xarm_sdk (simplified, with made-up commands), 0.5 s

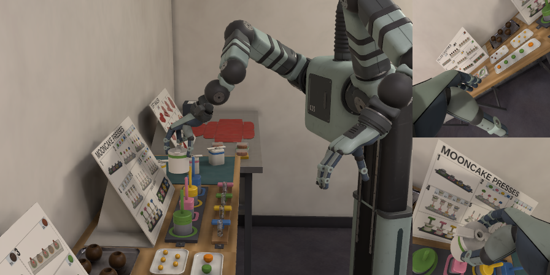R 553 -5 212, 17 18 -97, 73 -69 0, 52, tips 13 6 105, 20 70 105, 5 71 105, -8 36 47. L 308 471 272, 0 0 -100, -100 0 0, 81, tips 13 10 103, 18 -89 104, 3 -89 105, -11 -90 102. Base. Camera 805 1329 625, -23 -94 -26, -97 25 -2
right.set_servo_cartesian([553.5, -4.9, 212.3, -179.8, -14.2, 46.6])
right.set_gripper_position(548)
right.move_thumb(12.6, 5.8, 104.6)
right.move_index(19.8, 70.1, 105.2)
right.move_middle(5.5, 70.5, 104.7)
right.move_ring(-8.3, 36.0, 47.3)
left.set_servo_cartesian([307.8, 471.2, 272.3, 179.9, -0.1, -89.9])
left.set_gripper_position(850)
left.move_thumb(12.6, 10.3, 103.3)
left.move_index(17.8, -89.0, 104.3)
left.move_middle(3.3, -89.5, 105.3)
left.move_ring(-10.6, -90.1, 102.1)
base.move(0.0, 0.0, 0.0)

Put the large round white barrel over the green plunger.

right.set_servo_cartesian([559.3, 59.7, 192.5, -180.1, -14.3, 44.1])
right.set_gripper_position(395)
right.move_thumb(13.9, 23.9, 103.4)
right.move_index(18.9, 61.1, 104.5)
right.move_middle(5.5, 62.4, 103.2)
right.move_ring(-8.3, 35.3, 47.9)
left.set_servo_cartesian([307.5, 471.6, 272.6, 179.9, 0.0, -90.0])
base.move(0.1, 0.0, 0.0)
